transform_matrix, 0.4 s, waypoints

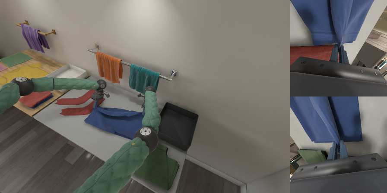R 991 -185 96, -34 0 -94, 94 8 -34, 10. L 857 230 67, -57 0 -82, -82 -5 57, 6. Base. Camera 312 -444 1011, 66 26 -70, 44 -89 9
right matrix: -0.070 0.936 -0.345 0.991 0.997 0.076 0.003 -0.185 0.029 -0.343 -0.939 0.096; gripper: 0.010
left matrix: 0.037 -0.824 -0.566 0.857 -0.999 -0.047 0.004 0.230 -0.030 0.565 -0.824 0.067; gripper: 0.006
base: 0.000 0.000 0.000

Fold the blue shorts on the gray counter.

right matrix: -0.073 0.936 -0.344 0.992 0.997 0.079 0.002 -0.185 0.029 -0.343 -0.939 0.091; gripper: 0.006
left matrix: 0.036 -0.819 -0.573 0.858 -0.999 -0.047 0.005 0.230 -0.030 0.572 -0.820 0.065
